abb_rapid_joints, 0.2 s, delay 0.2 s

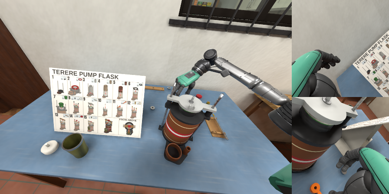R joints 85 69 -62 79 120 -94 -82, 509 -361 149, 0 2 -100, -7 100 2, 48, tips 15 15 125, 24 78 125, 6 79 125, -10 40 66, -22 39 59. L joints 77 75 0 99 106 -96 -6, 431 370 471, 30 -21 -93, -76 54 -36, 96, tips 15 12 123, 21 -106 124, 4 -106 125, -13 -107 122, -28 -104 102. Torso joints 160. Base. Head -19 27. Camera 190 -30 469, 71 -29 -64, -31 -95 8
T_ROB_R: MoveAbsJ [84.6,68.8,-62.3,79.0,119.6,-94.1,-82.1], vmax, fine, tool0;
T_ROB_R: g_MoveTo 48.4;
T_ROB_R: Set_thumb [15.0,15.0,124.7];
T_ROB_R: Set_index [23.7,78.2,125.3];
T_ROB_R: Set_middle [6.5,78.6,125.2];
T_ROB_R: Set_ring [-9.6,40.2,65.6];
T_ROB_R: Set_little [-21.5,39.1,59.3];
T_ROB_L: MoveAbsJ [76.9,74.8,-0.4,99.3,105.8,-96.4,-6.5], vmax, fine, tool0;
T_ROB_L: g_MoveTo 96.0;
T_ROB_L: Set_thumb [15.1,12.0,123.1];
T_ROB_L: Set_index [21.1,-105.7,124.2];
T_ROB_L: Set_middle [4.0,-106.2,125.3];
T_ROB_L: Set_ring [-12.5,-106.9,121.5];
T_ROB_L: Set_little [-28.1,-104.4,102.2];
Set_torso [160.0];
Set_base [0.0,0.0,0.0];
Set_head [-18.7,27.2];

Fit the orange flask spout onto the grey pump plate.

T_ROB_R: MoveAbsJ [78.3,64.8,-67.1,74.0,117.1,-90.6,-95.5], vmax, fine, tool0;
T_ROB_R: g_MoveTo 48.6;
T_ROB_R: Set_thumb [15.0,14.8,124.7];
T_ROB_R: Set_index [23.7,78.3,125.2];
T_ROB_R: Set_ring [-9.7,40.2,65.7];
T_ROB_R: Set_little [-21.3,38.9,59.5];
T_ROB_L: MoveAbsJ [76.2,74.9,0.1,99.4,105.8,-96.2,-6.6], vmax, fine, tool0;
Set_torso [160.9];
Set_base [0.1,0.0,0.0];
